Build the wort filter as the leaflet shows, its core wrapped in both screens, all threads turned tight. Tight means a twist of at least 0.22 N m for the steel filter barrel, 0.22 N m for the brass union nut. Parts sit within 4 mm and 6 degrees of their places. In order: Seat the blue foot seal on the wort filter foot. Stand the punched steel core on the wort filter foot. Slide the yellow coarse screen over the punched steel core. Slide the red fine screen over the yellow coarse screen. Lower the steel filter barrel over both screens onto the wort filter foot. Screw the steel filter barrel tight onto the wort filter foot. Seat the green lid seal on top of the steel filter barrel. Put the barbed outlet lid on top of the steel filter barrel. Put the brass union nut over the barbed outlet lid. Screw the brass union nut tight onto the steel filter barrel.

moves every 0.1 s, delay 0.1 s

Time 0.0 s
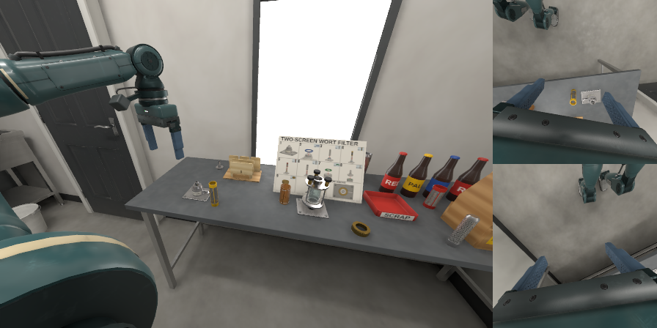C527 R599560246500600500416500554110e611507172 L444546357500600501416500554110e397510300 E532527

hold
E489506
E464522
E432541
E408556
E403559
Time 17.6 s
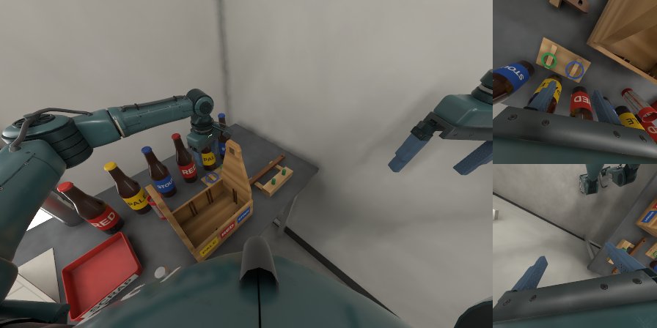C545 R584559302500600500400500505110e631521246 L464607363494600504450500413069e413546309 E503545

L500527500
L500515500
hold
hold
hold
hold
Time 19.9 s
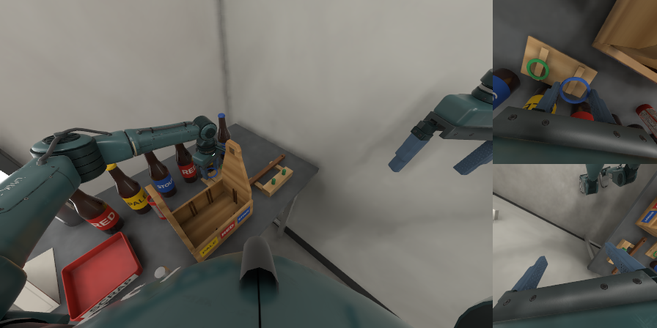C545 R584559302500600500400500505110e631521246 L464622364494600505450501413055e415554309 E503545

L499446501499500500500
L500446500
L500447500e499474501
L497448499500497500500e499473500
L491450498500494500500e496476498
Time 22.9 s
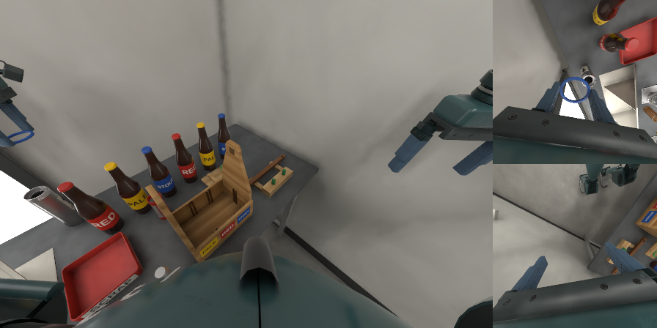C545 R584559302500600500400500505110e631521246 L357561335494600500520501402055e371534266 E503545

hold
B498502502
B495505505
B491509510
B487512514
B484515517
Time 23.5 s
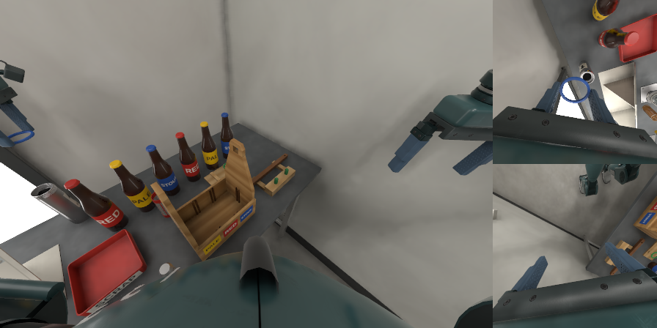C545 R584559302500600500400500505110e631521246 L357561335493600500520501402055e371534266 E503545

B481518520
B478522524
B474524528
B471527530
B469529533
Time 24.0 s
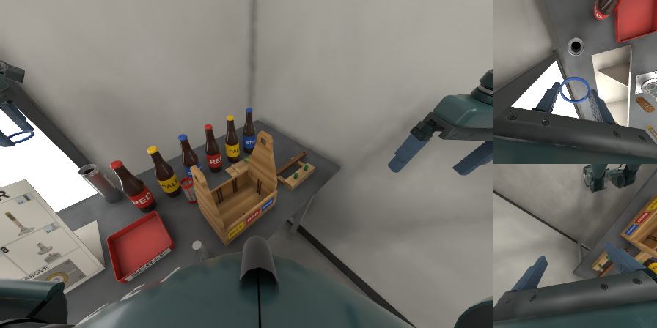C545 R584559302500600500400500505110e631521246 L357561335493600500520501402055e371534266 E503545

B467531535
B465532537
B463534539
B462535541
B461536542
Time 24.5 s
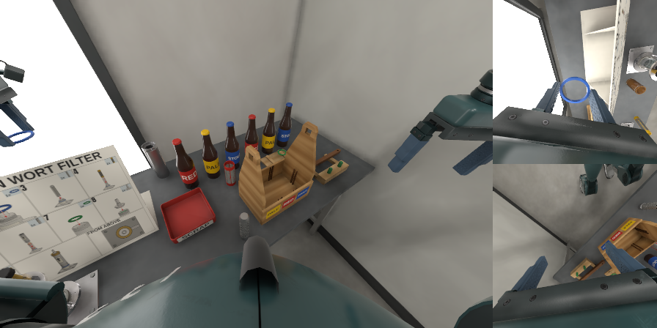C545 R584559302500600500400500505110e631521246 L357561335493600500520501402055e371534266 E503545

B460537542
B459537542
B459537542
B460536542
B461536542
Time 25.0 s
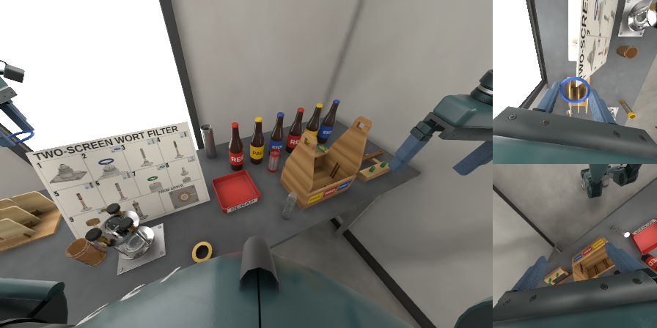C545 R584559302500600500400500505110e631521246 L357561335493600500520501402055e371534266 E503545

B462535541
B464534539
B465532537
B467530534
B470528532
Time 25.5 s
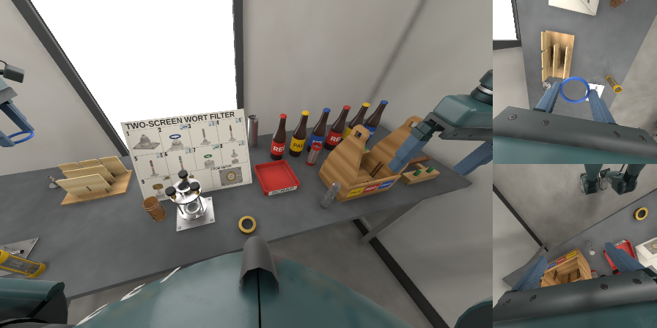C545 R584559302500600500400500505110e631521246 L357561335493600500520501402055e371534266 E503545

B473526529
B475523527
B478520523
B482518520
B485515516
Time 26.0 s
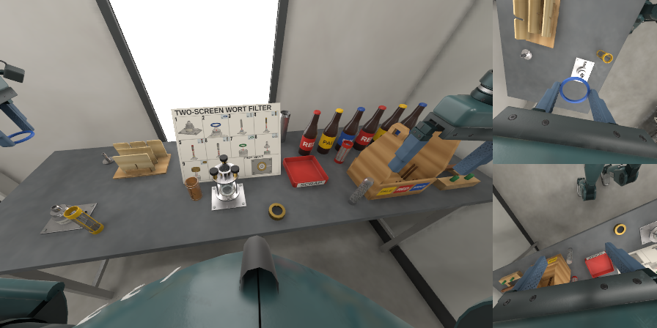C545 R584559302500600500400500505110e631521247 L357561335493600500520501402055e371534266 E503545

B488511513
B492508509
B496504505
hold
hold
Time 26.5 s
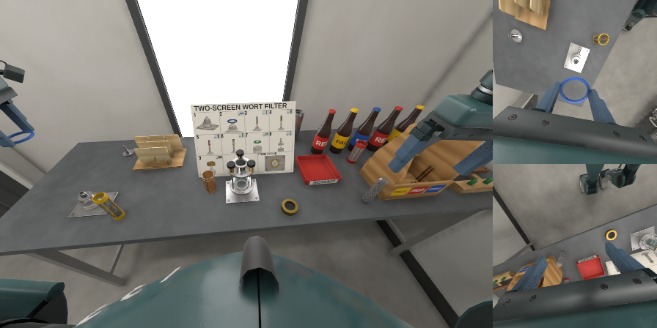C545 R584559302500600500400500505110e631521247 L357561335493600500520501402055e371534266 E503545

hold
hold
hold
R507507508500504500460 L500511500500500499500
R515516517500508500460 L500524500500500498500
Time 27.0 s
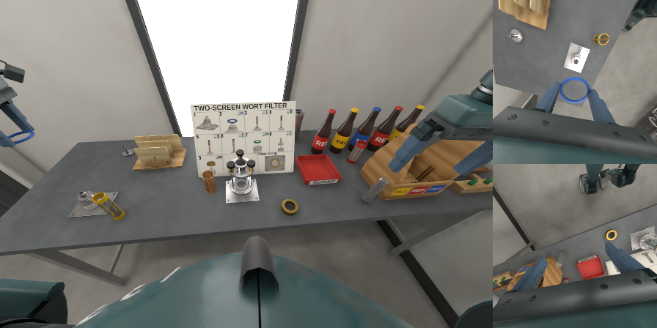C545 R584559302500600500400500505110e631521246 L357561335493600500520501402055e371534266 E503545

R521524525500513500460 L499537499501500497500
R526529531500516500460 L499545499501500497500
R529531534500517500465 L499549499501500496500
R529531535500518500500 L499550500501500496500
R529531535501519499500e495498516 L498551499
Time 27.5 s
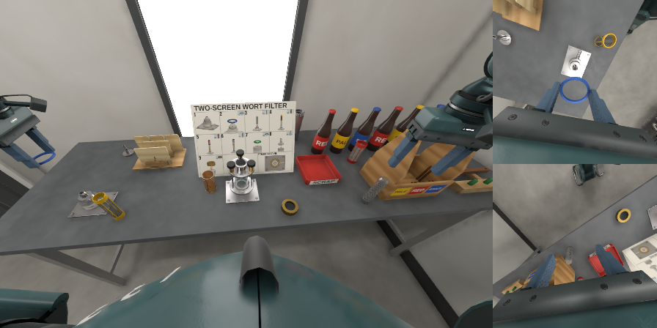C545 R596572316499600499404500529071e631524250 L357582335498600501520501402055e369539261 E503545

R529532534501518499500 L498551498
R527533533501517500500 L498550498
R525533530500515500500 L498547499
R516530520501509500500e495510517 L499538500
R507526510501503500500e499512507 L499526500
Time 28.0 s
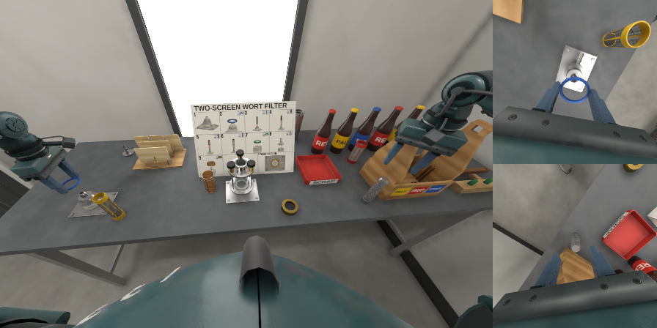C545 R611589334500600499419500558054e627525261 L356609334500600501520501402055e369544261 E503545

R503515503 L499513499
hold
hold
hold
hold
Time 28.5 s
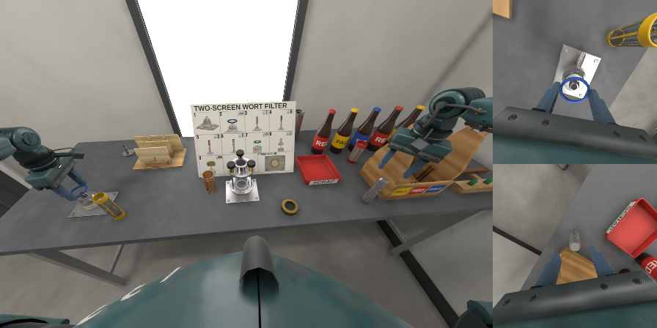C545 R613597336500600500420500560054e627528264 L356616334500600501520501402055e369545262 E503545

hold
L501499501
hold
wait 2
R500509501 L500504500499500504500
R500518501 L500508501498500507500
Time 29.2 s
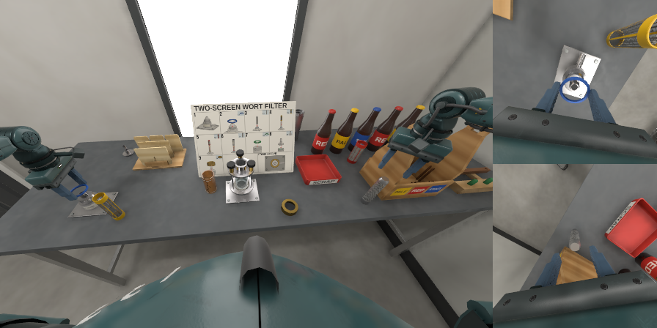C545 R613598337500600500420500560054e627529264 L356617335498600501520501402055e369545262 E503545

R501526501 L500512501499500505500
R501530501500501499486 L500515501
R500529500 L500518500
R500525500 L500518500e502502506
R500519500 L500515500
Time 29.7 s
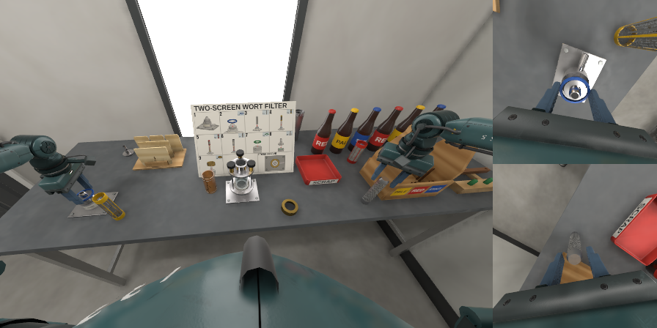C545 R613613337500600500421500561040e626533267 L356625335493600500520501402055e370547265 E503545

R500512500500500500480 L500509500
R500505500 L499505499
L500501500500500500513
L500501500
R500498500
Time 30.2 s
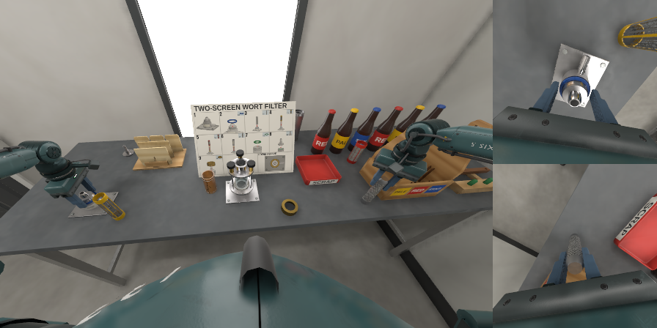C545 R613616337500600500421500561027e626534268 L356628335494600500520501402064e371548265 E503545

R500489500
R497477501 L500498500
R484469505 L500489500500500499500
R470465510 L501477500501500497500
R460469513500499500500e488483516 L505465501501500496500
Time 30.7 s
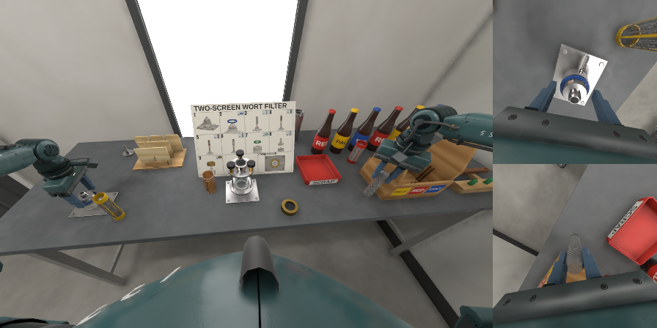C545 R608606338500600500421500561027e625532267 L356625335495600500520501402068e370547265 E503545

R455475514 L511458503501501495495
R454477514 L523461507500503496500
R454478514 L535468511500506498500
R453478515 L541472512500508500500
R453478515500500501500 L542474512500509500500
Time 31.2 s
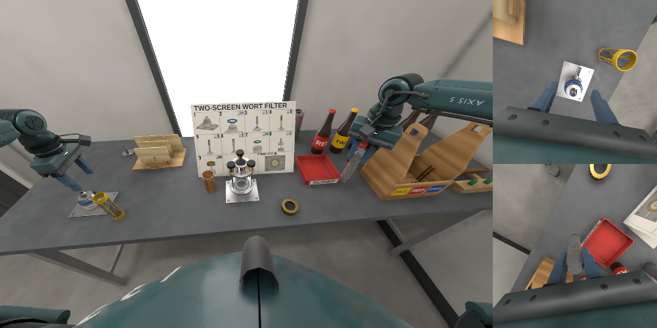C545 R584592346501600500420501560027e617524278 L368605338500600501514501401063e369543262 E503545

R453477515e473486523 L543475513500509500500e505493515
R454477515e470485522 L543475513500508500500
R454477515e469487521 L543475512499508500500
R454478514e467489520 L543476512499509500500
R454478514 L543475513500509499500
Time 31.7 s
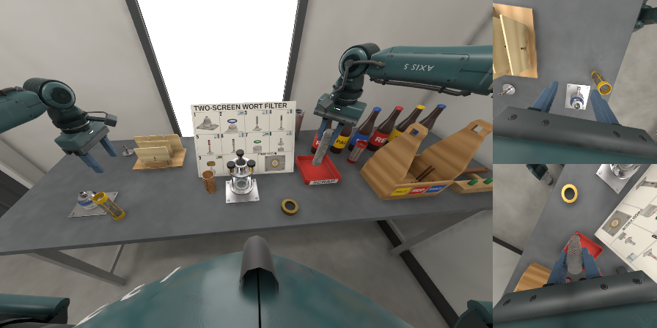C545 R559579354500600500420500561027e602517290 L392591345500600501497501400063e373540270 E503545

R454478514 L542475512500509499500
R453477514 L543475512500508500500
R454477514 L543475512500508500500
R455478514 L543476512500508500500
R457480513 L542475513500508500500e522487525
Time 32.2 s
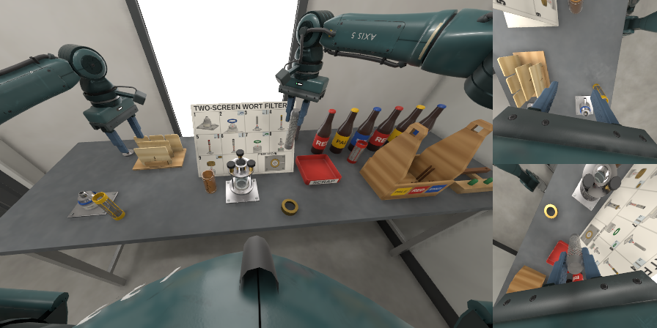C545 R531566363500600500420500561027e575512302 L417575352500600501479501402063e383536287 E503545

R465484511 L542475513500508500500
R475488508 L543475512500508500500
R487494504 L543476512500508499500
L540477511500508499500
L532481509500506500500
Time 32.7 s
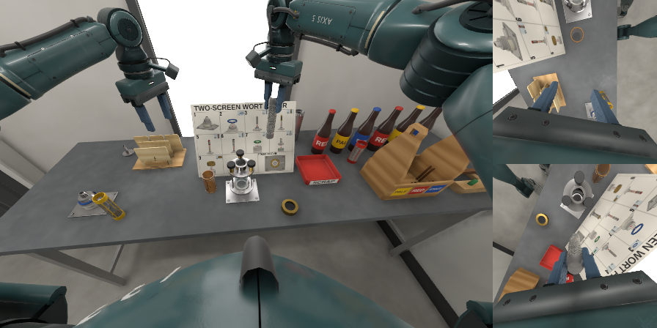C545 R519561366500600500420500561027e561513304 L440562358501600501465501406063e398529300 E503545

L522486506500504500500
L511493503
L503498501501501500500
hold
L499501500500500500500
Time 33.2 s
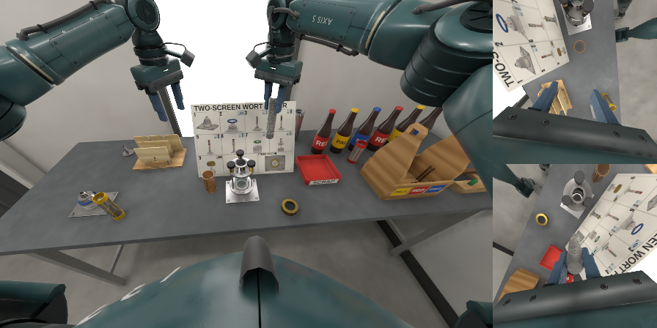C545 R519561366500600500420500561027e561513304 L447558360500600501461501408063e403527303 E503545

hold
hold
hold
R501499501 L500501500
hold
R500500500
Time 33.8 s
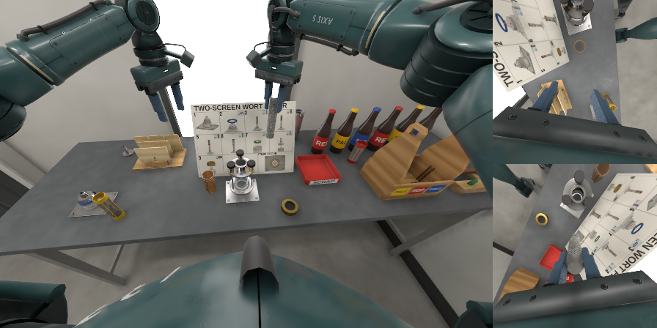C545 R520560367500600500420500561027e561513304 L446559360501600501461501408063e403527303 E503545

hold
hold
B501500502
B502503509
L499500500 B503506520
B505510531
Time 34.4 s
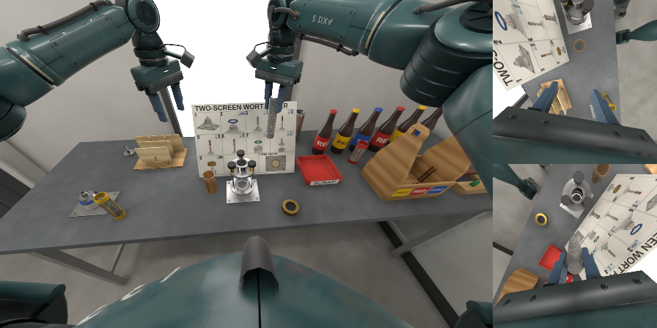C545 R519561366500600500420500561027e559513305 L446559360500600501461501408063e401527302 E503545

B507513541
B509515549
B510517557
B511520564
B511522570
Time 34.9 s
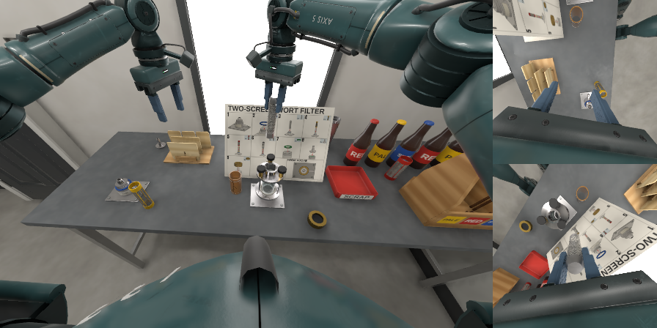C545 R519561366500600500420500561027e561513304 L446559360500600501461501408063e403527303 E503545

B512524574
B513525577
B513525578
B512524579
B512524577
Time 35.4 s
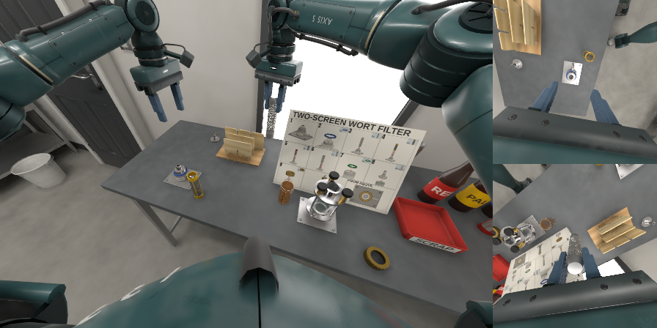C545 R519561366500600500420500561027e561513304 L446559360501600501461501408063e403527302 E503545

B512523575
B512522570
B511521565
B510519558
B508516551
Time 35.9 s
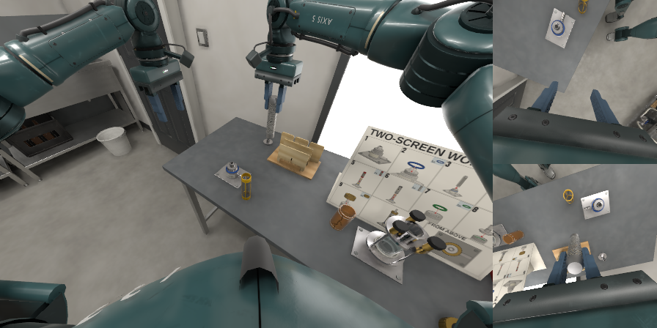C545 R519561366500600500420500561027e561513304 L446559360501600501461501408063e403527302 E503545

R501500500500500501500 B507512542
B506509532
B504507522
B502504511
R500499499
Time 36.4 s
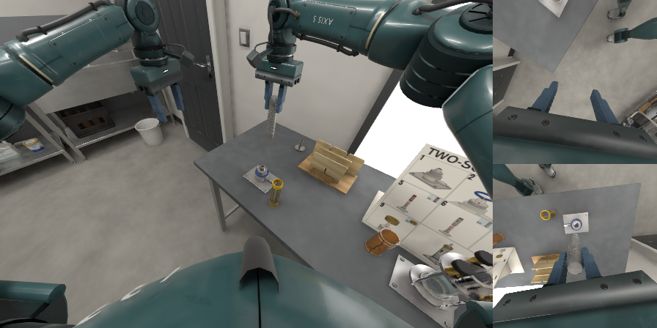C545 R520561367500600500420500561027e561513304 L446559360501600501461501408063e403527303 E503545

hold
hold
hold
hold
R500511500
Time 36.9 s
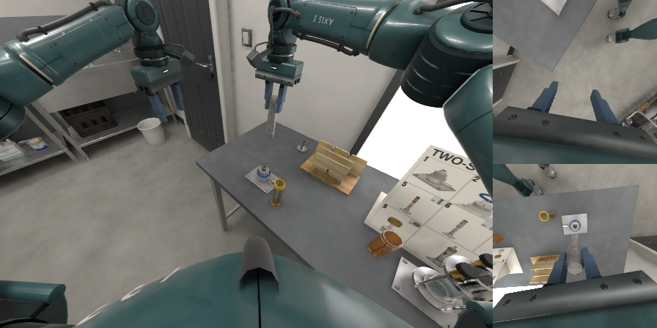C545 R520561366500600500420500561027e561513304 L446559360501600501461501408063e403527303 E503545

R499524500
R498538500500500499500
R497546500
R497550500
R498549500
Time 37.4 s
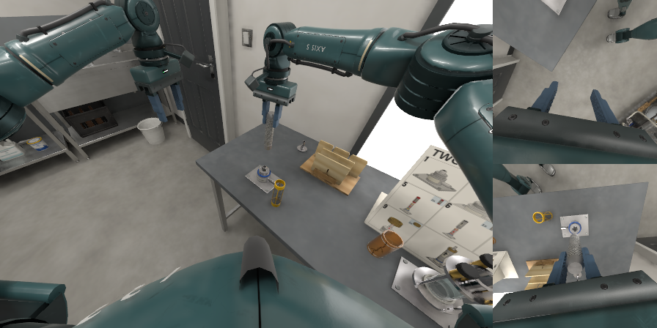C545 R519576366500600500420500560027e563519306 L446559360501600501461501408063e403527303 E503545

R498539499
R498527499
R499514500
hold
hold
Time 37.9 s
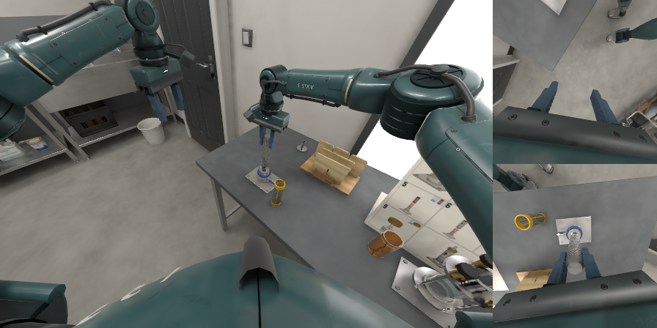C545 R518594366500600500420500560027e564528308 L446559360501600501461501408063e403527303 E503545

hold
hold
hold
R500499499
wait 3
R500506499
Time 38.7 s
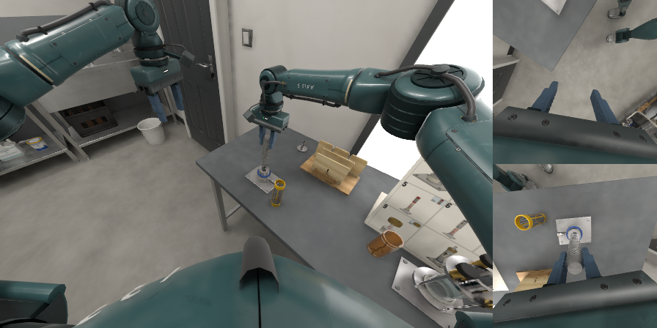C545 R518594366500600500420500560027e564528308 L446559360501600501461501408063e403527303 E503545

R500511499
R501512500
R500511500
R500510500
R500508500
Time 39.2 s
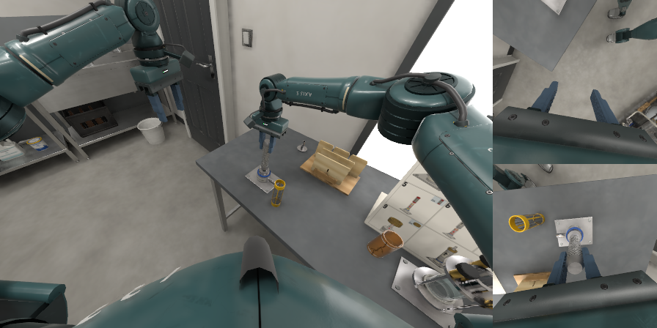C545 R518600365500600500420500560027e564531308 L446559360501600501461501408063e403527303 E503545

R500505500501500500500
R500502500501500500518
hold
hold
hold
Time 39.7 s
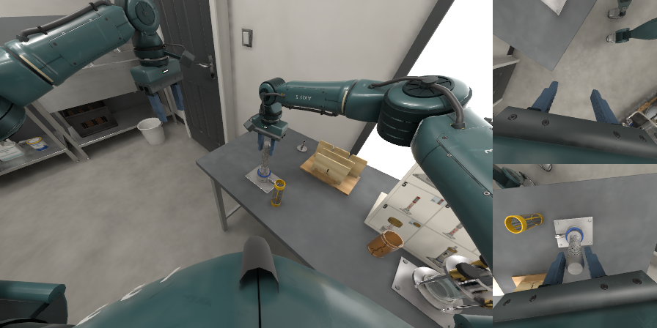C545 R518601366500600501420500560041e565531308 L446559360501600501461501408063e403527303 E503545

R500498500
R500488500
R500476499
R500463497e501477497
R502457493
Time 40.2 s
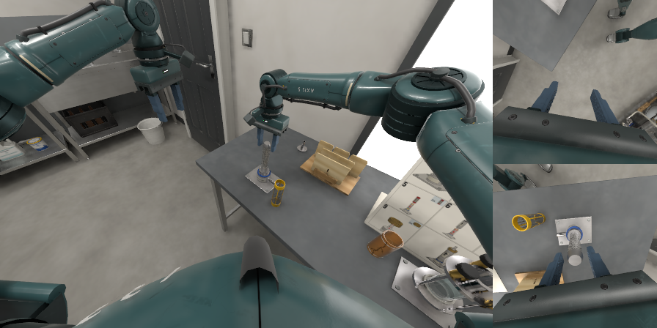C545 R518594365500600501420500560045e565529308 L446559360501600501461501408063e403527303 E503545

R507471478
R512492463499500500515
R514511458
R513523457
R512530459
